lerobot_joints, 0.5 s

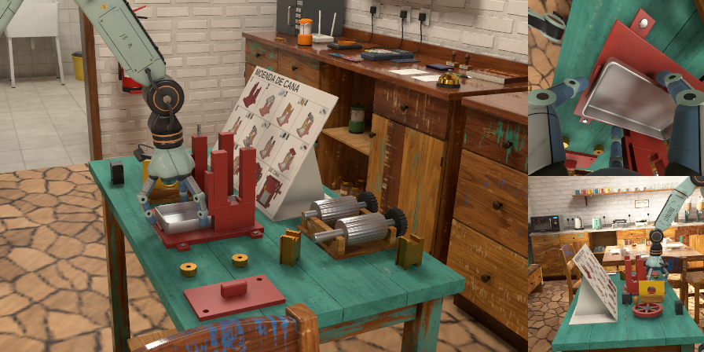R joints 4 18 120 0 27 -6, 406 -33 37, 8 -1 -100, 100 3 8, 112, tips 0 -52 146, 60 36 147, -61 36 147. Torso joints 206. Base. Camera 105 -1174 540, 38 86 -34, 92 -39 2
{"j1.pos": 4.1, "j2.pos": 18.0, "j3.pos": 120.1, "j4.pos": 0.5, "j5.pos": 27.1, "j6.pos": -6.0, "grip.pos": 79, "thumb_x.pos": 0.0, "thumb_y.pos": -51.5, "thumb_z.pos": 145.9, "index_x.pos": 60.1, "index_y.pos": 36.0, "index_z.pos": 147.5, "middle_x.pos": -61.5, "middle_y.pos": 35.8, "middle_z.pos": 147.2, "t1.pos": 206.0, "forward.pos": 0.0, "left.pos": 0.0, "turn_left.pos": 0.0}

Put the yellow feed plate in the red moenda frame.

{"j1.pos": 4.0, "j2.pos": 13.4, "j3.pos": 118.2, "j4.pos": 0.3, "j5.pos": 34.1, "j6.pos": -5.2, "grip.pos": 83, "thumb_x.pos": 0.0, "thumb_y.pos": -52.1, "thumb_z.pos": 146.1, "index_x.pos": 65.6, "index_y.pos": 38.2, "index_z.pos": 145.6, "middle_x.pos": -63.1, "middle_y.pos": 37.3, "middle_z.pos": 146.8, "t1.pos": 206.0, "forward.pos": 0.1, "left.pos": 0.0, "turn_left.pos": 0.0}
